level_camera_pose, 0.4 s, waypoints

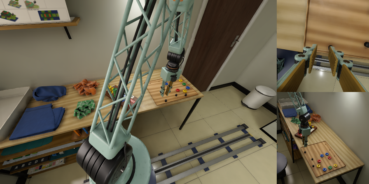R 227 615 623, -3 100 -1, 95 3 31, 34. Base. Head -108 44. Camera 727, 0 69 72, 100 0 0
R557654406497600499595503531034 B500500500 E500500

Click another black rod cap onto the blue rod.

R564666407500600500595500530034
